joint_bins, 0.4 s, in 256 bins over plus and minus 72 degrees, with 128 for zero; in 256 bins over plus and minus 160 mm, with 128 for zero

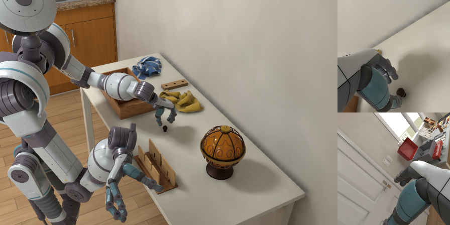R joints 30 -1 22 133 -63 -81 101, 490 -588 479, 69 -68 -25, -70 -72 0, 119, tips 21 -14 152, 30 130 154, 6 130 155. L joints 16 43 -24 119 8 -90 69, 559 327 70, 0 0 -100, -82 -57 0, 41, tips 21 -27 153, 34 -89 154, 9 -89 155. Torso joints 562. Base. Camera 558 -1369 1379, 1 80 -59, 100 1 2

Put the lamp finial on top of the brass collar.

128 128 128 128 128 128 128 255 128 128 128 128 128 128 128 128 128 127 128 127 127 127 130 129 88 128 128 128 128 128 128 128 128 128 128 128 128 128
